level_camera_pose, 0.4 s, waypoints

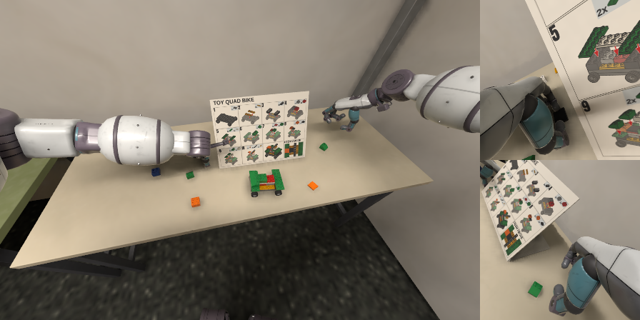R 445 478 597, 1 100 0, -69 1 73, 26, tips 24 26 133, 25 90 135, 9 54 92. L -176 607 497, 0 100 1, 48 1 -88, 13, tips 25 -34 133, 26 -81 135, 9 -54 88. Base. Head 6 51. Camera 606, 0 77 63, 100 0 0
R611620399501600500431501573026t500500500i500500500m500500500 L456652374500600501548501412013t500500500i500500500m500500500 B500500500 E500500

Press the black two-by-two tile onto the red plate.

L456650374500600501548501412009t500498499i500503499
